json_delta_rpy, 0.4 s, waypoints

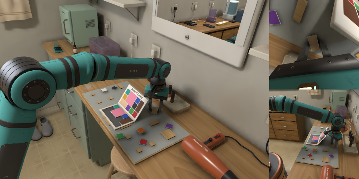R 815 276 26, 0 0 -100, -81 58 0, 39. Base. Camera 393 -461 663, 32 78 -53, 93 -37 3

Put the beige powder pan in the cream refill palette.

{"arm": {"position": {"x": 0.1, "y": 0.0, "z": 0.3}, "grip": 0.22}, "base": {"forward": -0.2, "left": -0.1, "turn_left": 0.0}}
